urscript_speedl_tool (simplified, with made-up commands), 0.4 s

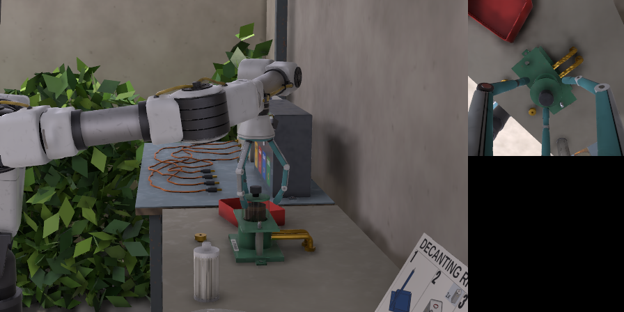R 53 404 1629, 0 100 0, 46 0 -89, 81, tips 0 -47 199, 40 23 200, -41 24 199. Camera 1377, 0 18 98, 100 0 0

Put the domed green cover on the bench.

speedl(in_tool([0.000, 0.000, 0.000, 0.00, 0.00, 0.00]), a=5)
rq_move(159)
set_thumb([0.000, 0.016, 0.000])
set_index([-0.011, -0.009, 0.000])
set_middle([0.011, -0.008, 0.000])
